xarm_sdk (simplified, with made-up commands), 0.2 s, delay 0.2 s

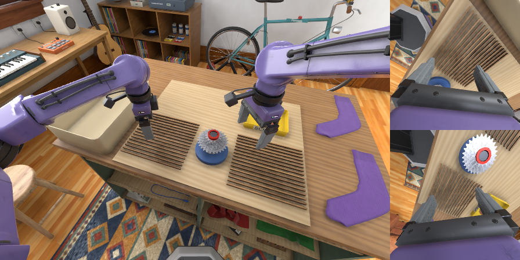R 447 -167 1046, 0 1 -100, 94 33 0, 94. L 527 162 985, 0 0 -100, 98 19 0, 94. Base. Head 0 50. Camera 127 1 1432, 64 0 -76, 0 -100 0
right.set_servo_cartesian([446.8, -167.3, 1046.0, 179.7, -0.4, 109.4])
right.set_gripper_position(849)
left.set_servo_cartesian([526.5, 162.0, 985.0, 179.8, 0.1, 100.9])
left.set_gripper_position(850)
base.move(0.0, 0.0, 0.0)
head.move(-0.1, 49.9)

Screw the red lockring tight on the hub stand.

right.set_servo_cartesian([396.6, -234.3, 1044.6, 180.1, -0.2, 128.2])
right.set_gripper_position(850)
left.set_servo_cartesian([526.8, 162.0, 985.0, 179.8, 0.1, 100.9])
base.move(0.2, 0.0, 0.0)
